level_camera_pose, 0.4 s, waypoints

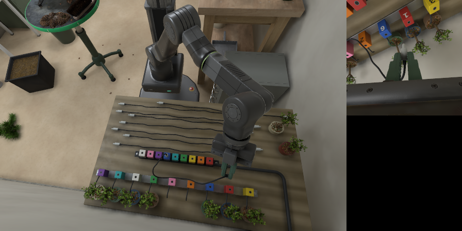R 131 574 58, -6 81 -59, 88 -23 -41, 11. Base. Camera 740, -6 91 41, 100 7 0
R533644265494581441588477459011 B500500500

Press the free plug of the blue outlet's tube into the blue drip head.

R524647260490567426599498485000
